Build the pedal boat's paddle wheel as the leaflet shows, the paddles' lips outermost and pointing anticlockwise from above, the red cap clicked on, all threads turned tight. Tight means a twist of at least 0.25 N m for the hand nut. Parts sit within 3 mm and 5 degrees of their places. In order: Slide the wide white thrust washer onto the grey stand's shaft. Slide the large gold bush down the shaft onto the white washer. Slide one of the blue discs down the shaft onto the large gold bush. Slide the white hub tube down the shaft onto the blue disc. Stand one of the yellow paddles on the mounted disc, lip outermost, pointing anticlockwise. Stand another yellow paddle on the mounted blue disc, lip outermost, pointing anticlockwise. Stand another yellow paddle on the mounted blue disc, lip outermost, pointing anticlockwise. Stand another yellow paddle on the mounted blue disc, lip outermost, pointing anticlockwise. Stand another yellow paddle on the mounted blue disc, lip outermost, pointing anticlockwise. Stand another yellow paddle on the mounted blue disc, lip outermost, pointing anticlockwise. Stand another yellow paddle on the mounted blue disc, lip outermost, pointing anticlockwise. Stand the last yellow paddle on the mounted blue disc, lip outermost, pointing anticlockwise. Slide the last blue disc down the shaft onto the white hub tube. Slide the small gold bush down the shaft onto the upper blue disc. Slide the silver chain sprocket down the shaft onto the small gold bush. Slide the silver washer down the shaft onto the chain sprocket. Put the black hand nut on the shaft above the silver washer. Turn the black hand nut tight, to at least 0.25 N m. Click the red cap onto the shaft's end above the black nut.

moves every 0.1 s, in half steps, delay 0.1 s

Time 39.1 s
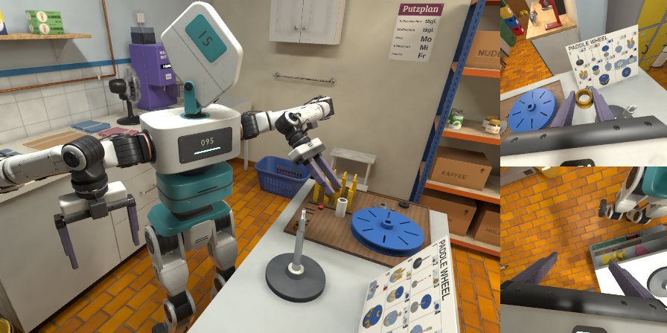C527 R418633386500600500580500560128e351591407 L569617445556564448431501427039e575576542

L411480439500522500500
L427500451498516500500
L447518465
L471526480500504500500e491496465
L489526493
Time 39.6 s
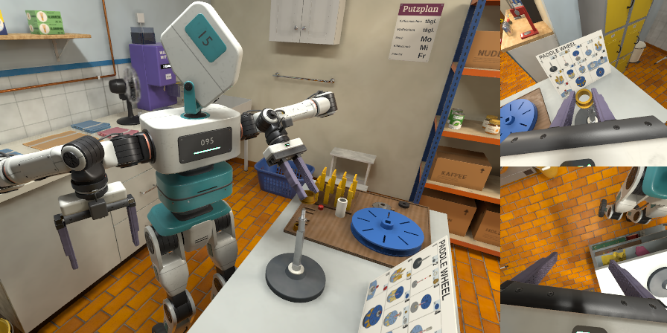C527 R418633386500600500580500560128e351591407 L547615431547564439421501439039e571569522

L498518500
L500512500
L500506500
hold
hold
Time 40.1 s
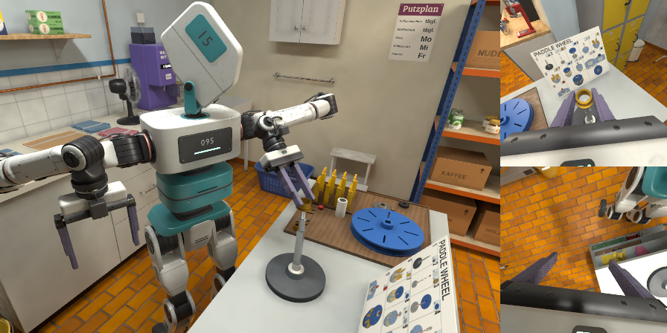C527 R418633386500600500580500560128e351591407 L546619430547564439420501440039e571570520

L500520500
L500542500
L500562500
L500574500
L498568500
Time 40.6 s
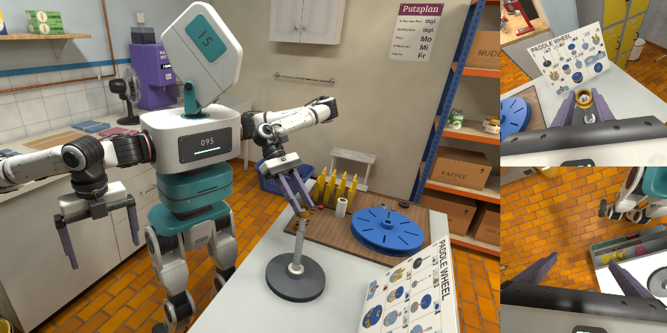C527 R418633386500600500580500560128e351591407 L546627430547564439420501439039e572574518

L498552500
L500542500
L500542502
L500552502
L500566500
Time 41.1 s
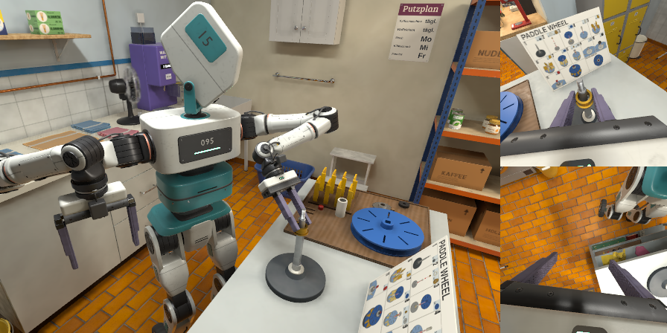C527 R418633386500600500580500560128e351591407 L546642430547564439420501439039e573582514

L500576500e502538484
L500580500e497542480
L498582502e498546482
L498582502
L500574500
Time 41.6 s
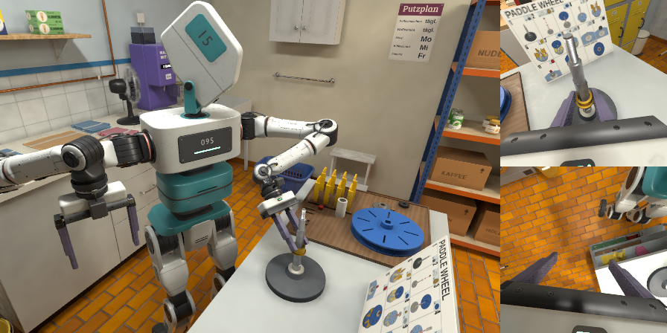C527 R418633386500600500580500560128e350591407 L546663430547564439420501439039e573593509

L500560500500500502500
L500544502
L498528502
L498516500
L500510500
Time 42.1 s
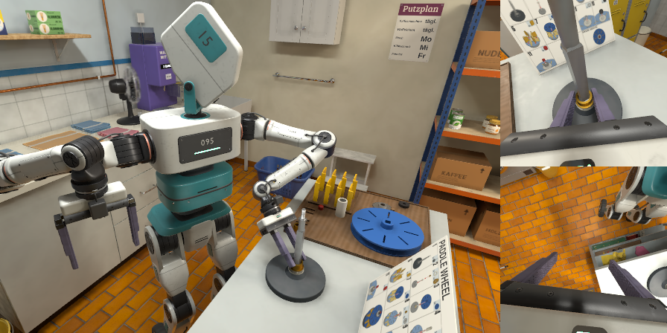C527 R418633386500600500580500560128e351591407 L546678430547564439420500439039e572603507

hold
L500502502
hold
hold
L500502502500500500519
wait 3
